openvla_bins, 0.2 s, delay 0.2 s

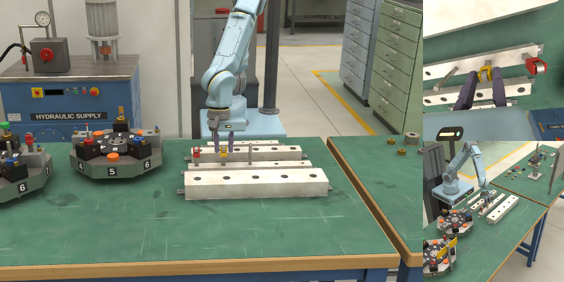R 22 21 1382, 0 97 23, -100 2 -6, 29. Base. Camera 655, 0 -92 -40

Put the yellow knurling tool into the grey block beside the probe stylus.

128 128 128 128 128 128 102 128 128 128
